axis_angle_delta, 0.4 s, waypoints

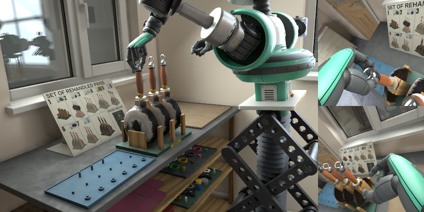R 390 -183 383, 1 88 -47, 100 -2 0, 21, tips 14 22 125, 15 72 126, 6 43 74, -10 40 66, -22 39 59. L 471 200 359, -1 -1 -100, -52 -85 1, 12, tips 16 -34 123, 24 -60 125, 5 -62 125, -10 -41 57, -22 -41 52. Base. Camera -274 1145 490, 55 -80 -25, -83 -56 -6

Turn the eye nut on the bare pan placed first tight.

right position: -0.1 0.1 0.1; rotation: -0.84 -0.47 -0.28 0.1; thumb: 0.0 0.0 0.0; index: 0.0 0.0 0.0; middle: 0.0 0.0 0.0; ring: 0.0 0.0 0.0; little: 0.0 0.1 0.0
left position: -0.2 0.1 0.0; rotation: -0.01 0.00 -1.00 51.7; gripper: 0.0; thumb: 0.0 -1.5 -0.5; index: -0.1 0.7 -0.3; middle: 0.0 0.8 -0.3; ring: 0.0 -0.2 -0.2; little: 0.0 0.0 0.0
base: 0.0 0.0 0.0
